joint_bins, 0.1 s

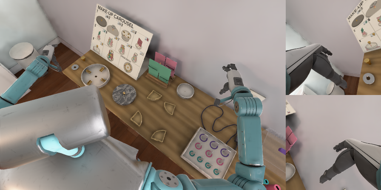R joints 44 61 -21 104 59 -48 12, 601 -354 300, 48 13 -87, 84 22 50, 96, tips 15 -12 123, 21 106 124, 4 106 125. L joints -18 57 24 115 11 -49 53, 471 565 179, 44 27 -86, -76 -41 -51, 72, tips 15 12 123, 15 -105 124, 7 -44 74. Torso joints 318. Base. Camera 66 -178 923, 44 19 -88, 41 -91 1

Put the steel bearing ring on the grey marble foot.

128 128 128 128 128 128 128 255 128 128 128 128 128 128 128 128 128 134 133 120 123 134 125 129 186 128 126 129 128 132 129 128 128 128 128 128 128 128
